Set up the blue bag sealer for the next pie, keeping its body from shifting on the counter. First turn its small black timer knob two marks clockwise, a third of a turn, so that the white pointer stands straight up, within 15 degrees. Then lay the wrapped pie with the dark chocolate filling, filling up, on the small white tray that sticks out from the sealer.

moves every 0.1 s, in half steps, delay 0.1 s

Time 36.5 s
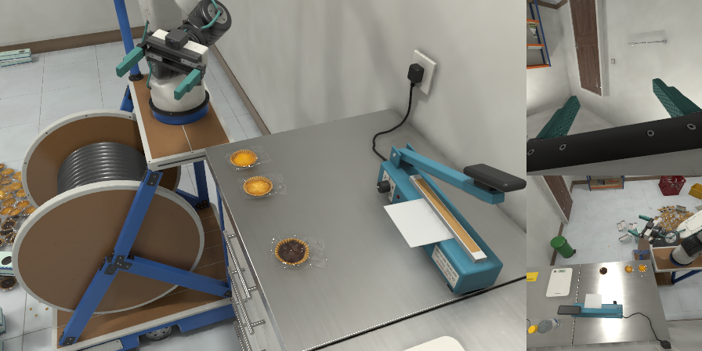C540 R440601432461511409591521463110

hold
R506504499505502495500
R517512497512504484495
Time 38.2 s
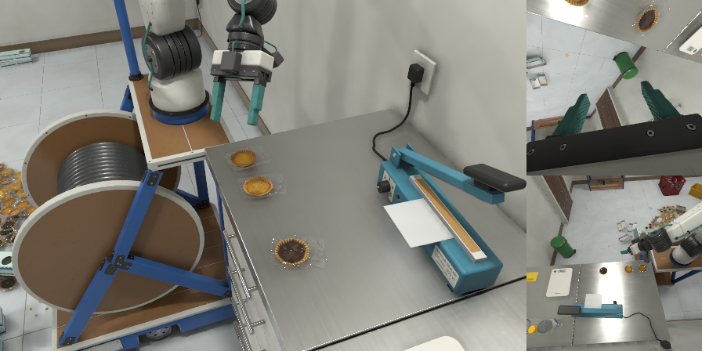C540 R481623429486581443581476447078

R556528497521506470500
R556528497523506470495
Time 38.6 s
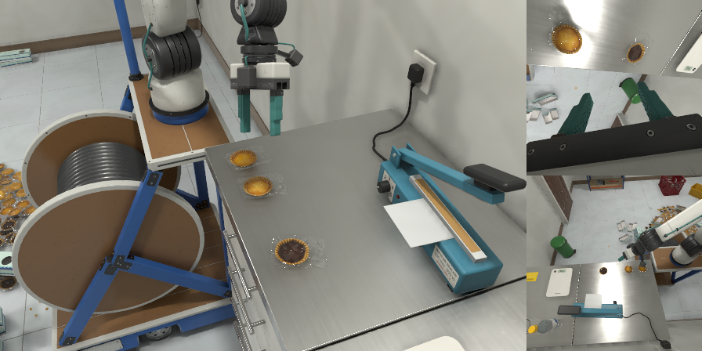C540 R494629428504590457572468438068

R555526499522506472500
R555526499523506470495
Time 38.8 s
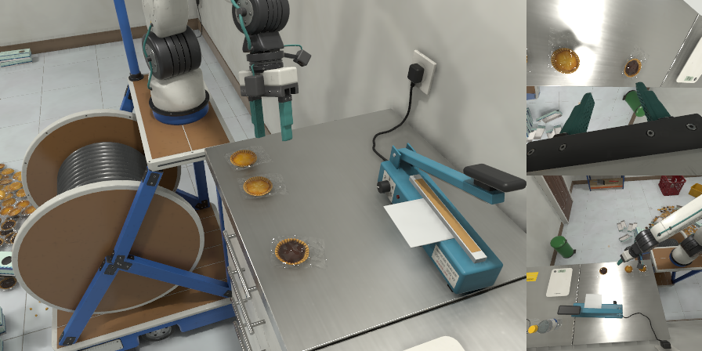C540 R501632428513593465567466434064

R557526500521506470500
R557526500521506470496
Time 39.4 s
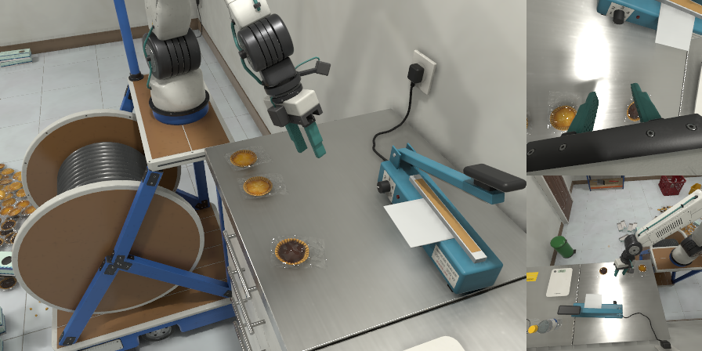C540 R520641428543589486549464421050

R555526501521506470500
R553526501523506470496
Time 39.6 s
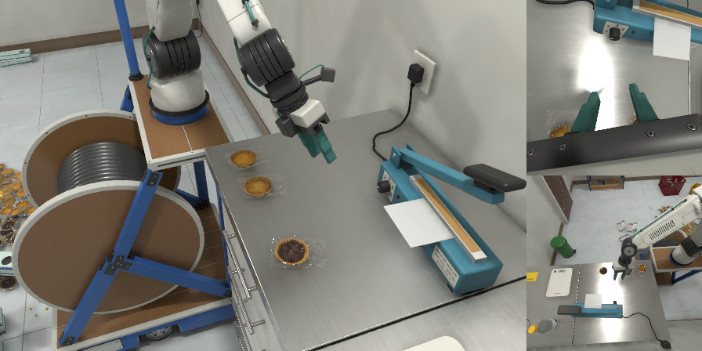C540 R526644428552585492543465417045

R553528501523504470500
R551528502521504470500
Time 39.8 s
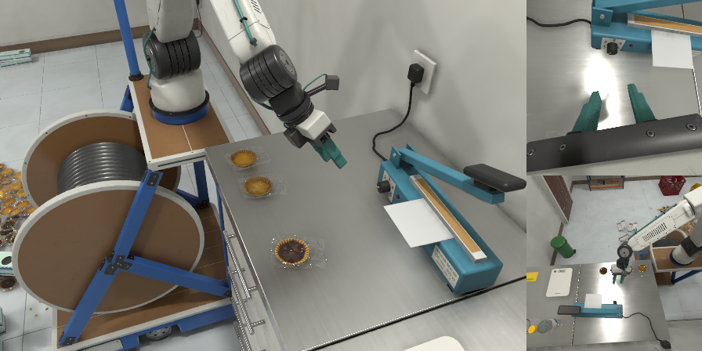C540 R532647428562579498538468413041

R548526504521506470500
R544524503523506470500
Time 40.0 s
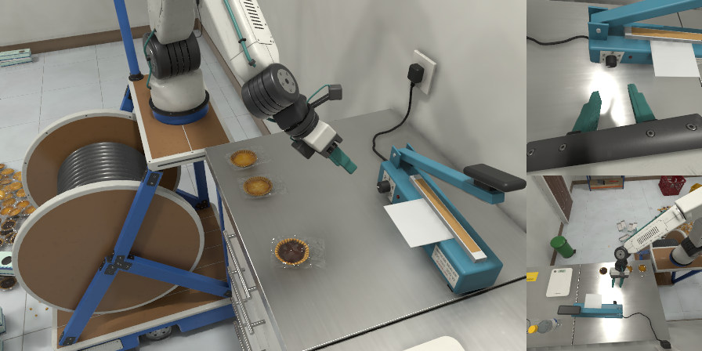C540 R536649428568573502534470411041

R536520503522506472500
R526514503518504475500
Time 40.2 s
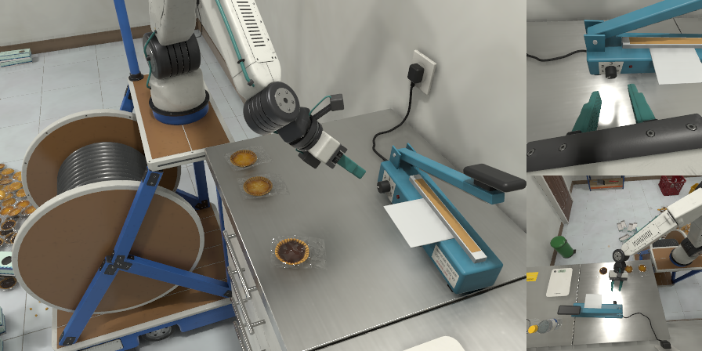C540 R542652428578563507527476407041

R516506503512502482500
hold
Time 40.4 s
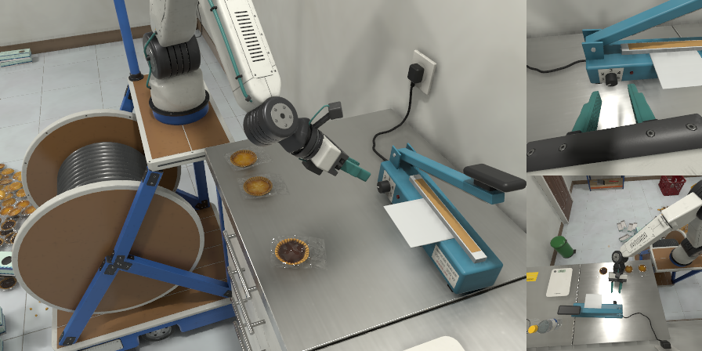C540 R544653429582557509525479405041

hold
hold
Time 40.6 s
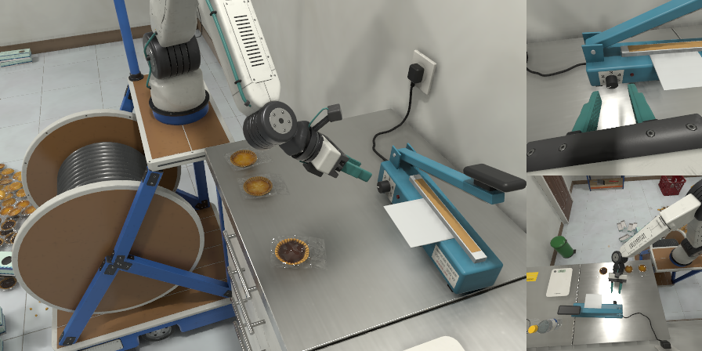C540 R544653429582556509525479405041

R509518504
R521536506
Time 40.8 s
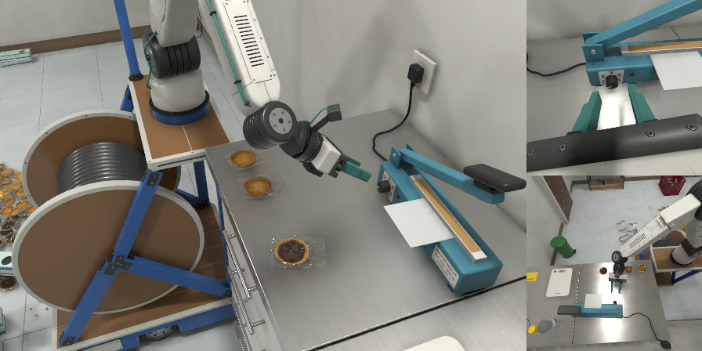C540 R545654429582556509525479405041

R533544509500502500500
R537540508
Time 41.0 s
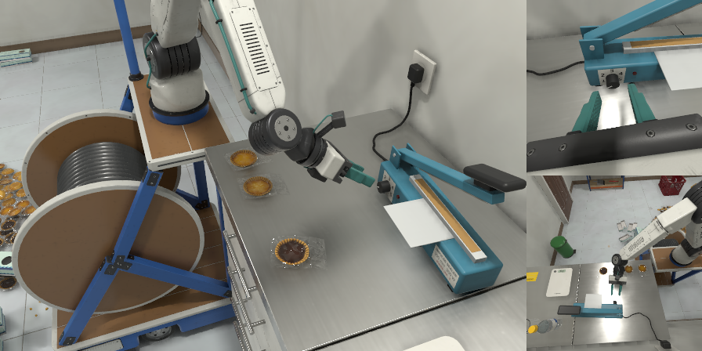C540 R547658430582556509525479405041

R538536506
R534526503
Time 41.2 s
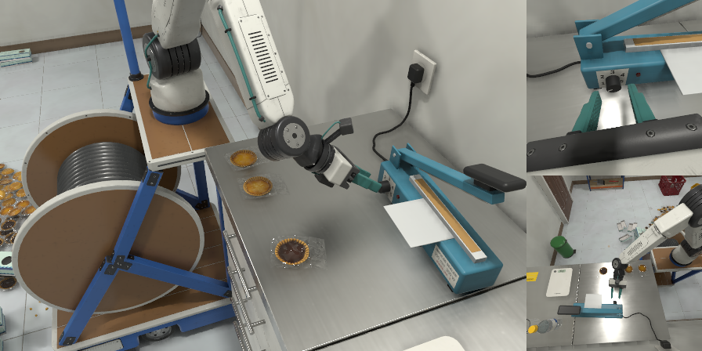C540 R553664431582556509524479405041

R526518501
R518514504
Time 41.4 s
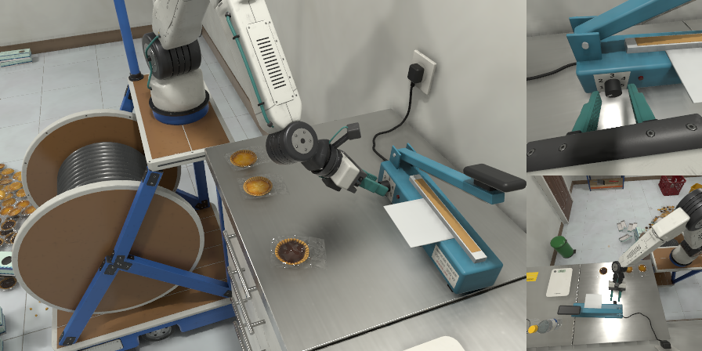C540 R556666431582556509524479405041

R508506502
hold
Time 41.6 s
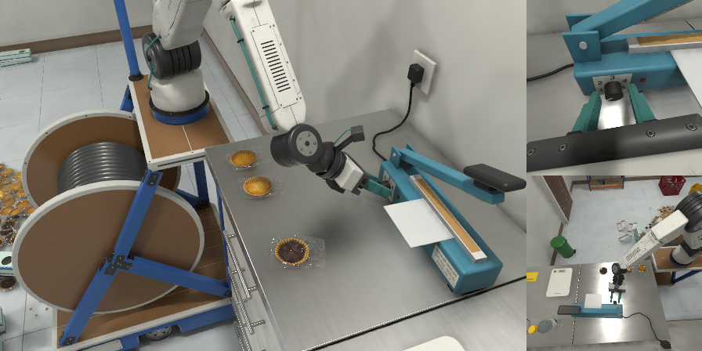C540 R557667431582556508524479405041

hold
R500500500500500500460
hold
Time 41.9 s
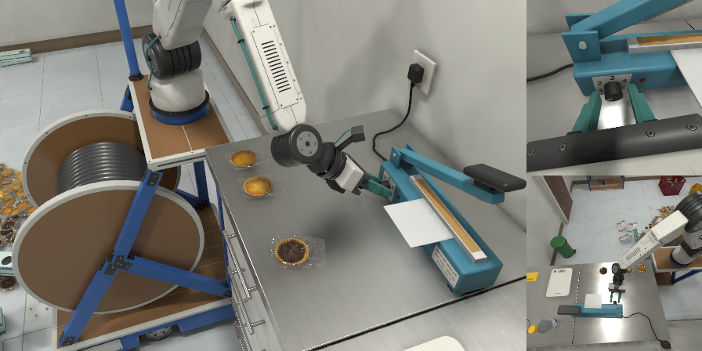C540 R557667431582556508524479405041

hold
hold
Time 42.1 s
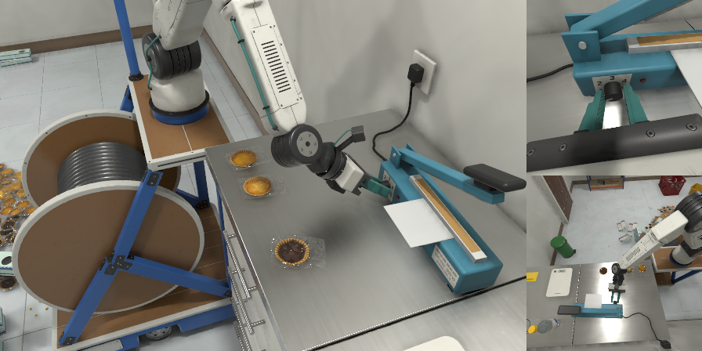C540 R557667431582556509524479405025

hold
hold
R500498500508500502500
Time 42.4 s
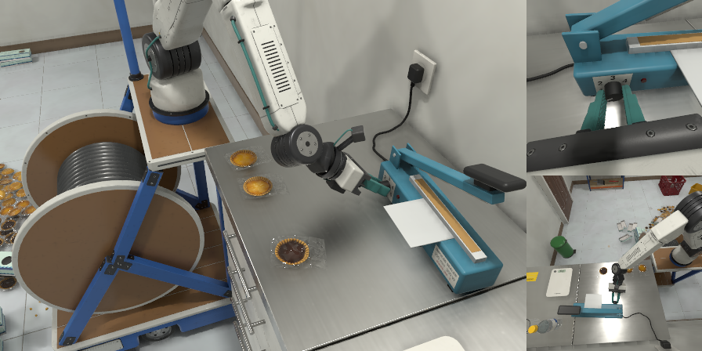C540 R557667431582556509524479405025

R500498500523500507500
R500498500533500509500
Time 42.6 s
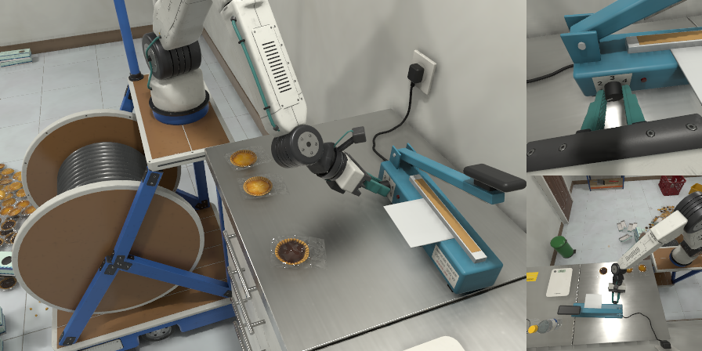C540 R557667431581557511524485404025

R500498500535500507500
R500498500537500508500
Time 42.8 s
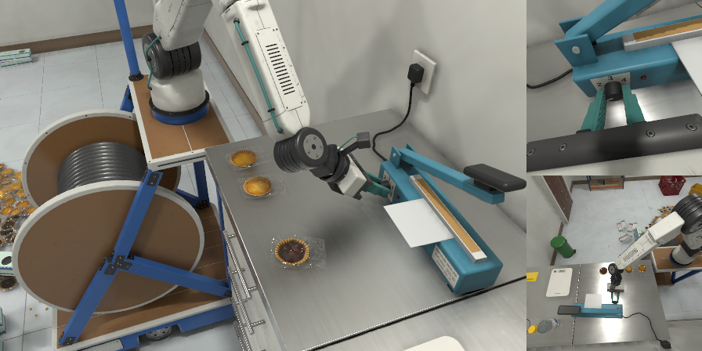C540 R557667431579558521525502403025

R500498500537500508500
R500498500535500507500
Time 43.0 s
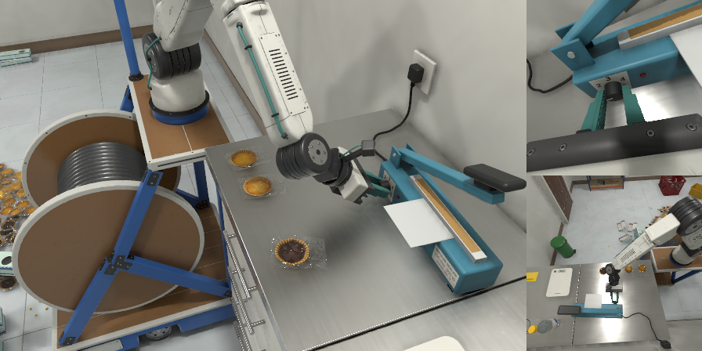C540 R557667431577557530524517405025

R500498500535500507500
R500498500537500508500
